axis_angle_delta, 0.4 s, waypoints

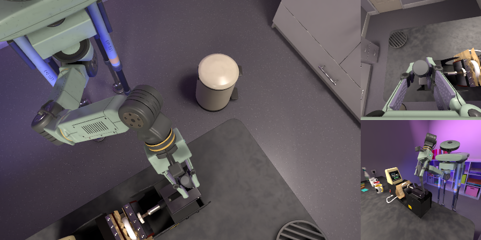R 839 86 336, 60 8 -80, -6 -99 -14, 23. Camera 920 19 1044, -30 18 -94, 52 85 0

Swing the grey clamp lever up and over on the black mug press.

position: 0.1 -2.5 -0.7; rotation: 0.54 0.08 -0.84 17.7; gripper: 2.0
